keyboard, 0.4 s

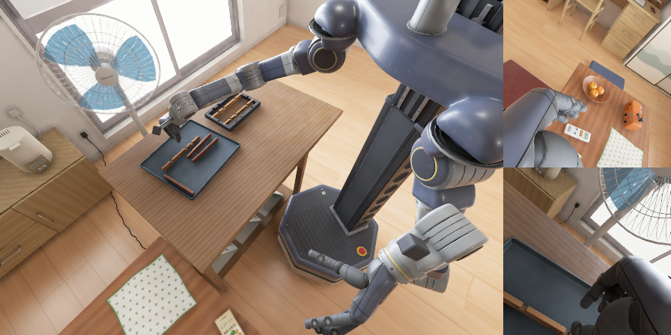R -331 707 635, -1 100 0, -80 -1 61, 7, tips 15 31 125, 16 63 125, 7 44 75, -10 40 66, -21 39 59. L 88 509 76, -82 50 26, 12 -31 95, 96, tips 15 12 123, 21 -106 124, 4 -106 125, -13 -107 122, -28 -104 102. Base. Camera 815, -4 82 57, 100 5 0

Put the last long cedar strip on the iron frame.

R> f43 l1 x1
